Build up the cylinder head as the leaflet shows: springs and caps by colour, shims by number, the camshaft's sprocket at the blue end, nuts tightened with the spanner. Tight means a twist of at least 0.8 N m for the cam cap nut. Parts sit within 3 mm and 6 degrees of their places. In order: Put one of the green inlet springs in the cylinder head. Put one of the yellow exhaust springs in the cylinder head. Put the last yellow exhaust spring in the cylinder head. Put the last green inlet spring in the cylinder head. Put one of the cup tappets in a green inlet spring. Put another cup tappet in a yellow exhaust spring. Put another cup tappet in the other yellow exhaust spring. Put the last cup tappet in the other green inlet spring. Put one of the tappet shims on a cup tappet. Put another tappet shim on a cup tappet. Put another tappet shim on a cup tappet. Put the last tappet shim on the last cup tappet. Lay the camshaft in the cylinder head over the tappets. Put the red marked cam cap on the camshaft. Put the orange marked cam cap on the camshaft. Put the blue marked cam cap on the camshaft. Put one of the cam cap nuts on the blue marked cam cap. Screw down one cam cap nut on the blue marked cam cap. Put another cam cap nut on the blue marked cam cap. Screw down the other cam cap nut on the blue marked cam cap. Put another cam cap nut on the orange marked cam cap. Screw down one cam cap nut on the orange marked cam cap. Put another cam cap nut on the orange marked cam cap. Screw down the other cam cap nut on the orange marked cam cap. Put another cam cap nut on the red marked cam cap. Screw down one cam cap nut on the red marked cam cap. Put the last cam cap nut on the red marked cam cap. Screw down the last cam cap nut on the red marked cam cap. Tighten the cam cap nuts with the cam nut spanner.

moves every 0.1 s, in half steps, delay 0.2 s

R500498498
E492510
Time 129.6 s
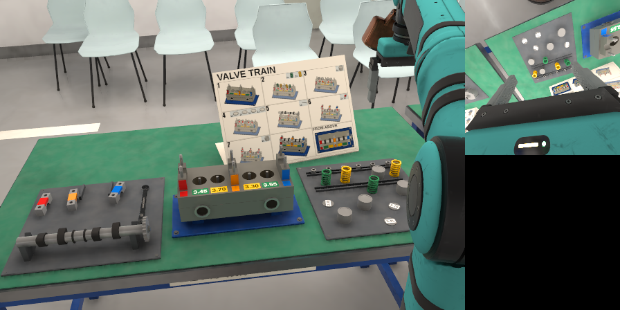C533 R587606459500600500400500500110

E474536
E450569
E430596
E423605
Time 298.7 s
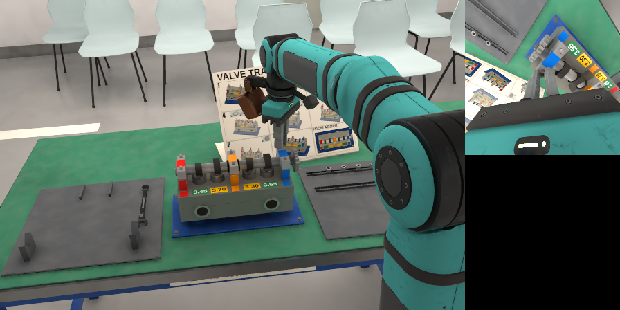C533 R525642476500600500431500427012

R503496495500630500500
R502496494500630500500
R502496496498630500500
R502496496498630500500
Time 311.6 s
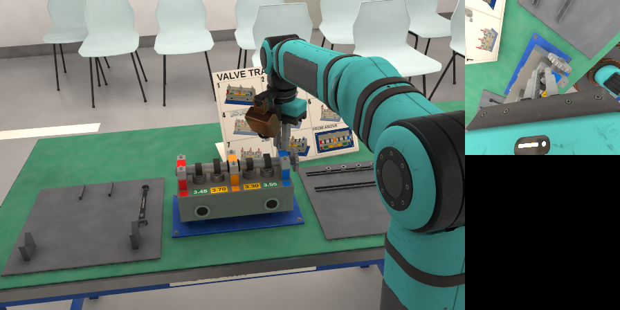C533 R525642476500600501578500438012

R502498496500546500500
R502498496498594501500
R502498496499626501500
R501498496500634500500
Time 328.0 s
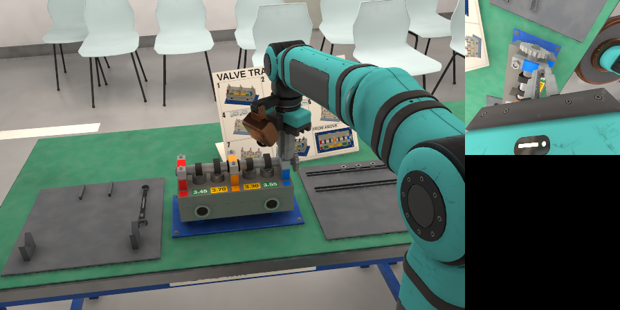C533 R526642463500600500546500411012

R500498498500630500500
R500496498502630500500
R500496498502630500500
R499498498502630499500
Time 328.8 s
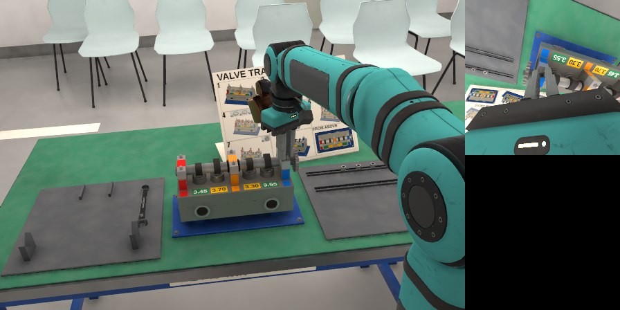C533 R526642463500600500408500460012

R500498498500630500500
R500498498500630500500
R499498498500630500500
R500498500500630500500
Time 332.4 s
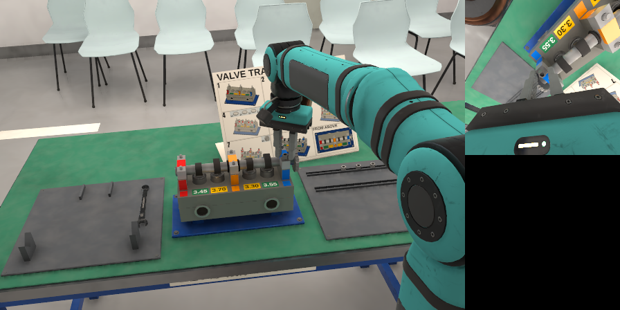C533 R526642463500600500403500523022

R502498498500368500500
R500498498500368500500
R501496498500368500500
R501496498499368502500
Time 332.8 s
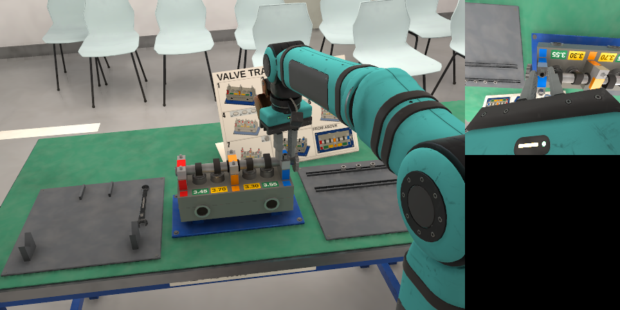C533 R526642463501600500417500444022

R501498499499366501500
R502498499500366500500
R501498497500368500500
R500498498500368500500
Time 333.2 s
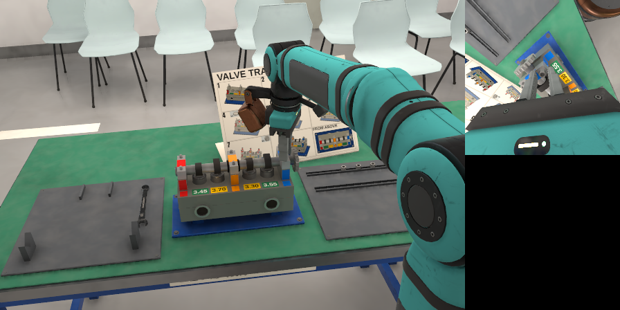C533 R526642463500600500486500401022

R500498498500368500500
R500498500500368500500
R501498498500382500500
R501498498500422500500
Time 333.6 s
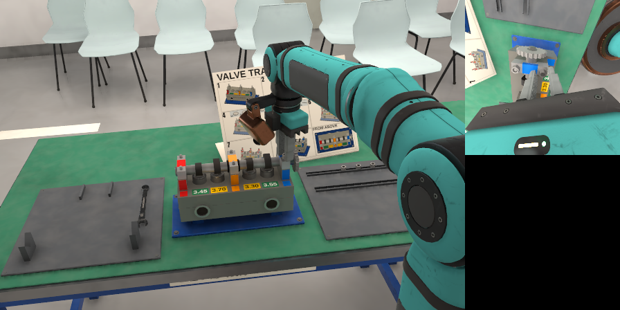C533 R526642463500600500563500423022

R502498499500464500478
hold
hold
hold
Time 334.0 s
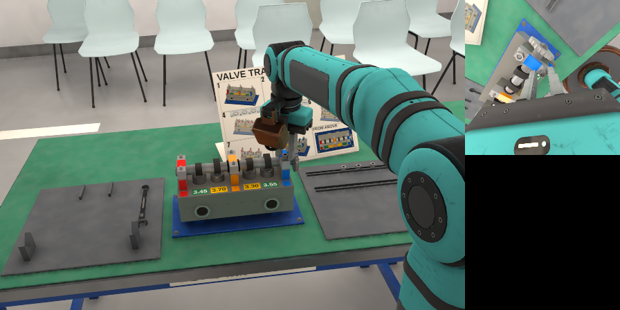C533 R526642463500600500586500449013

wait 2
R499498498500546500500
R499498498500590500500
R501498497500622500500
R500498497500628500500
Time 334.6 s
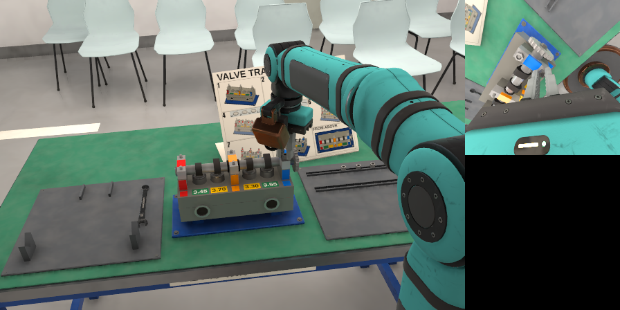C533 R526642463500600500577500437012

R499498497500630500500
R501498498500630500500
R500498498502630500500
R500498498502630500500
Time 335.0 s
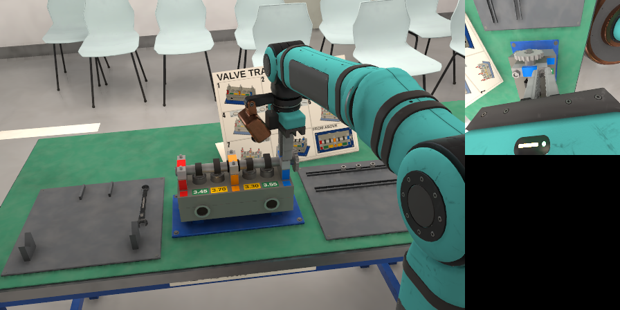C533 R526642463501600500509500400012

R500498498502630500500
R499498498501630502500
R499498498501630502500
R500498500501630501500
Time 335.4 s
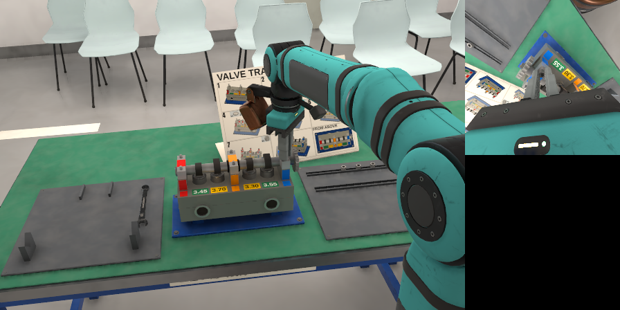C533 R526642463500600499433500425012

R500498500501628498500
R500498500501628498500
R500498500500630500500
R500498500502630500500
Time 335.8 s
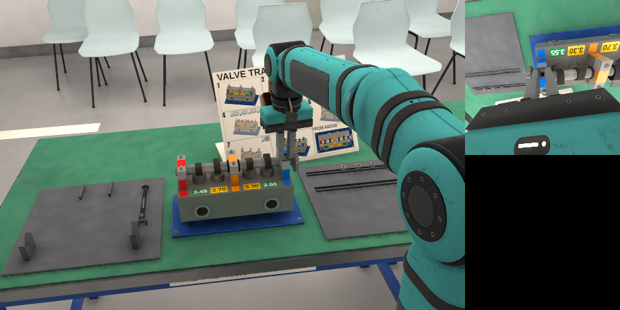C533 R526642463500600500400500497012

R500498500502630499500
R500498500500628500500
R502498499500630500500
R501498498500630500500
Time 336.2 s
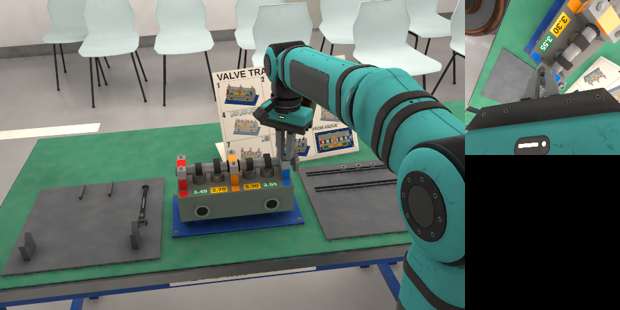C533 R526642463500600500429500570012

R501498498500630500500
R501498498500628500500
R500498498500628500500
R500498498500630500500
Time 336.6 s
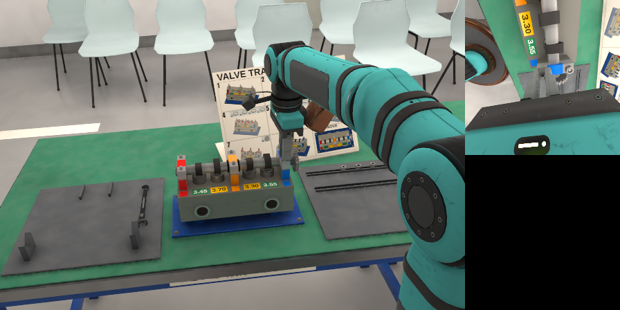C533 R526642463500600500502500600012

R501498497500630500500
R501498497500630500500
R501498499499602501500
R501498498499558502500
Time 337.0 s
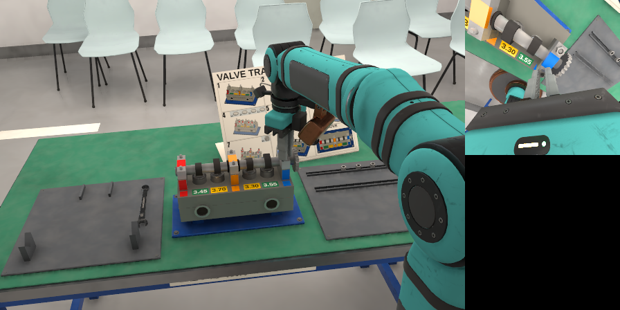C533 R526642463500600501574500567012

hold
hold
hold
R501498498500500500510
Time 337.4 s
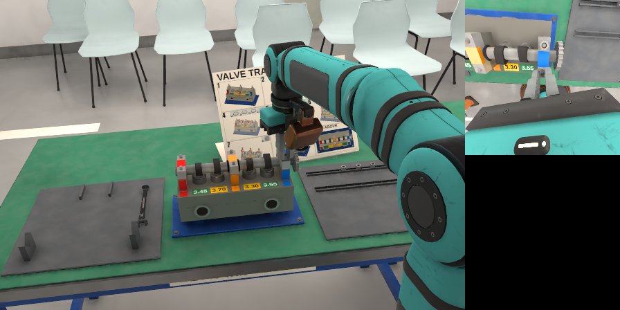C533 R526642463500600500593500537012

hold
hold
hold
R501498498500488500500
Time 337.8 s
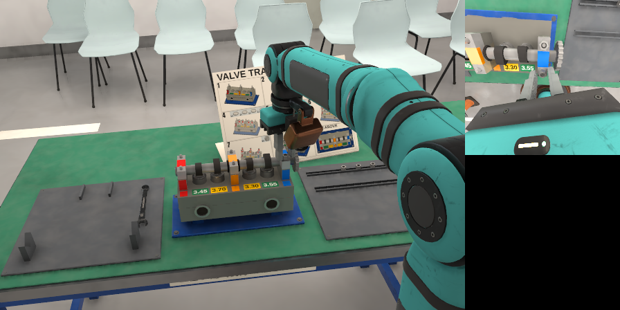C533 R526642463500600500593500537022

R501498498500448500500
R501498498500406500500
R501496498500378500500
R500496497500370500500
R500498497500368500500
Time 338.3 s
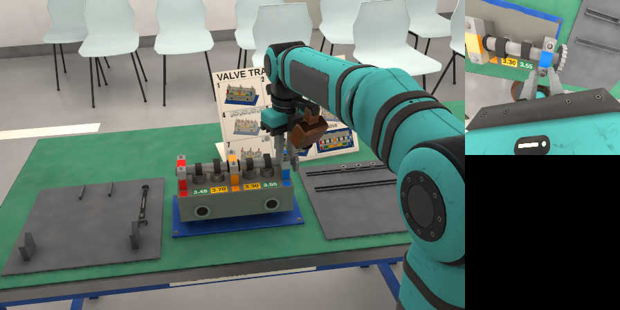C533 R526642463500600500573500568022

R501498497502368499500
R501498497502368499500
R500498498502366500500
R500498498500366500500
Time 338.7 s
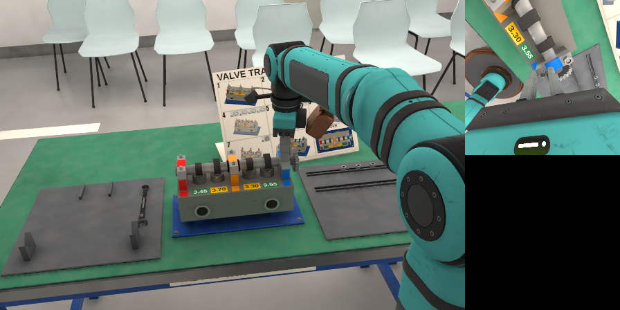C533 R526642463500600500500500600022

R501498498500368500500
R501498498500368500500
R501498499500368500500
R502498499500368500500
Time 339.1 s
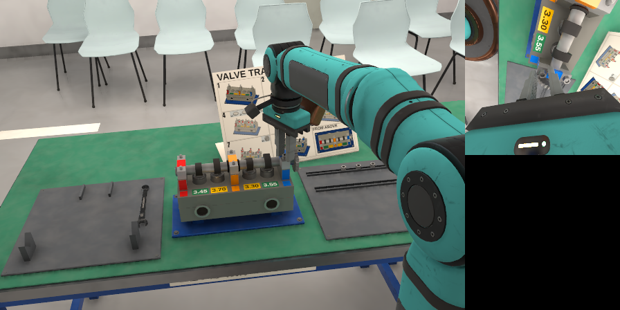C533 R526642463500600500426500567022

R501496497501368502500
R502496498500368502500
R500498498500366500500
R500498498500366500500
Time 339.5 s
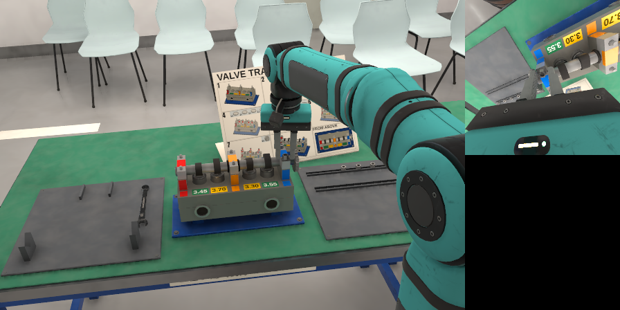C533 R526642463500600500400500490022

R501498498500368500500
R501498498500368500500
R501498499500368500500
R500498500500368500500
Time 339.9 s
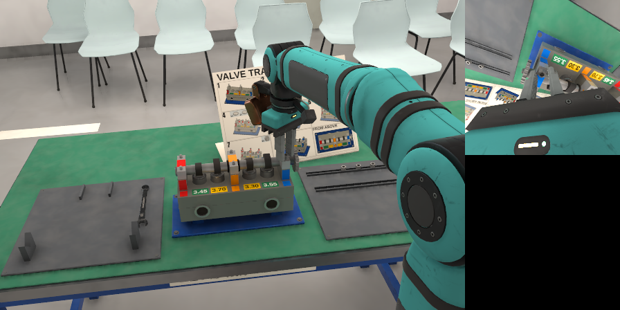C533 R526642463500600500440500420022

R501498497500368500500
R502498498500368500500
R500498498498368500500
R501498498498372499500
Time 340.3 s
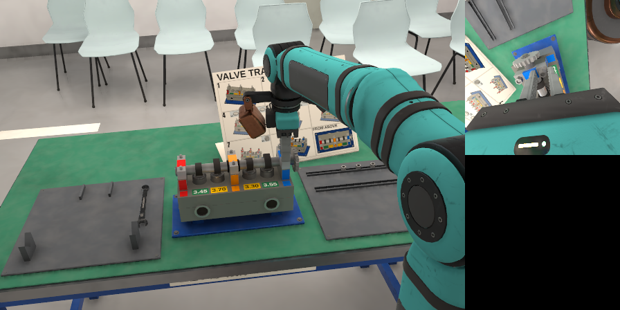C533 R526642463500600500519500402022

R501498498500408500500
R501498498500454500478
hold
hold
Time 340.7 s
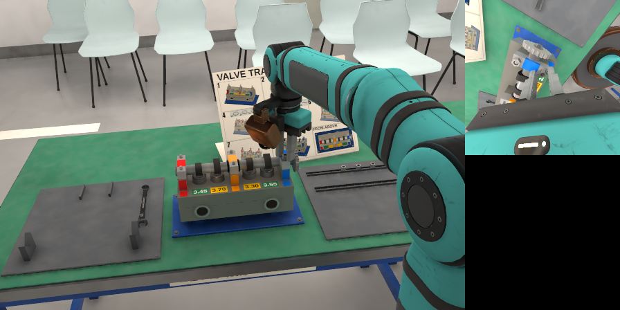C533 R526642463500600500577500437021

R500498497500500500500
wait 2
R502498499500546500500
R502498499500592500500
R501498499500626500500
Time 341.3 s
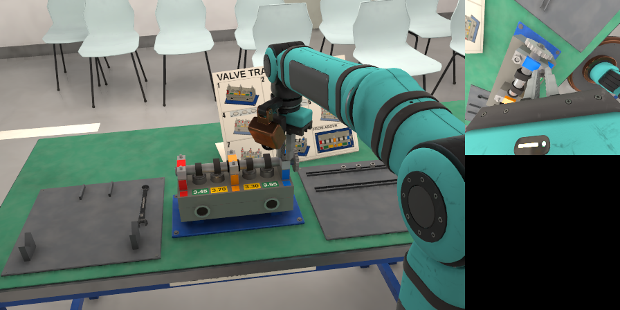C533 R526642463500600500578500438012

R501498498500632500500
R501498498502632501500
R500498498502632500500
R500498498502632500500
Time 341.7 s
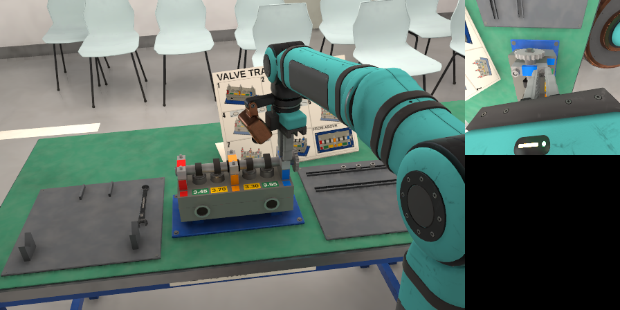C533 R526642463500600500515500401012

R500498498500632500500
R499498498500632500500
R501498497500632500500
R501498499500634500500
